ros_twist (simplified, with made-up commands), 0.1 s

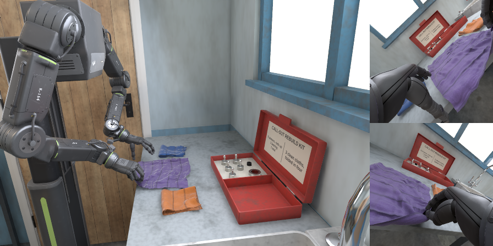R 225 -49 36, 34 13 -93, 89 -38 27, 0, tips 14 38 102, 19 48 104, 5 47 104, -9 36 47, -18 35 43. L 227 175 40, 30 -6 -95, -93 19 -31, 81, tips 13 11 103, 18 -88 105, 3 -89 106, -11 -90 103, -23 -85 87. Base. Camera 348 -926 514, 8 96 -28, 99 -9 -5

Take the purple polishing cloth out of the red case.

right_twist: {linear: {x: 0.011, y: -0.008, z: 0.025}, angular: {x: 0.53, y: -0.15, z: 0.25}}
right_gripper: {position: 0.000}
right_thumb: {thumb_x: 0.000, thumb_y: 0.000, thumb_z: 0.000}
right_index: {index_x: 0.000, index_y: 0.000, index_z: 0.000}
right_middle: {middle_x: 0.000, middle_y: 0.000, middle_z: 0.000}
right_ring: {ring_x: 0.000, ring_y: 0.000, ring_z: 0.000}
right_little: {little_x: 0.000, little_y: 0.000, little_z: 0.000}
left_twist: {linear: {x: 0.000, y: 0.000, z: 0.000}, angular: {x: 0.00, y: 0.00, z: 0.00}}
left_gripper: {position: 0.081}
left_thumb: {thumb_x: 0.000, thumb_y: 0.000, thumb_z: 0.000}
left_index: {index_x: 0.000, index_y: 0.000, index_z: 0.000}
left_middle: {middle_x: 0.000, middle_y: 0.000, middle_z: 0.000}
left_ring: {ring_x: 0.000, ring_y: 0.000, ring_z: 0.000}
left_little: {little_x: 0.000, little_y: 0.000, little_z: 0.000}
cmd_vel: {linear: {x: 0.000, y: 0.000}, angular: {z: 0.00}}
